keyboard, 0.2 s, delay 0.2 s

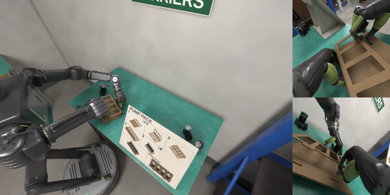R -325 832 579, 45 85 29, 73 -53 44, 0, tips 18 34 109, 20 48 102, 7 45 62, -10 43 56, -22 42 51. L -273 877 663, -24 96 -17, -56 0 83, 25, tips 15 -20 106, 16 -75 108, 6 -43 74, -10 -40 66, -22 -39 60. Base. Camera 1675, -4 76 65, 100 5 0

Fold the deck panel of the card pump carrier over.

R> thumb 0 1 -2 index 0 1 1 L> x8 index 0 3 0
